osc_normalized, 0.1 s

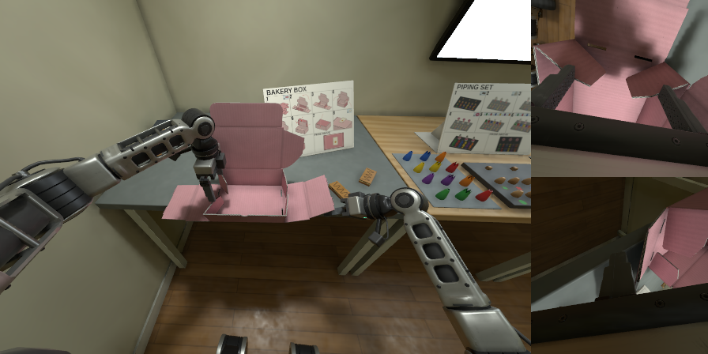R 459 -162 825, 28 66 -70, -32 75 58, 0. L 499 203 883, 0 -1 -100, 100 8 0, 109. Base. Camera 120 7 1299, 71 7 -70, 9 -100 0

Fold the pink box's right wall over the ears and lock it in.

[0.006, 0.060, 0.096, -0.001, 0.003, -0.006, 0.64, 0.000, 0.000, 0.000, 0.000, 0.000, 0.000, -1.00, 0.000, 0.000, 0.000]
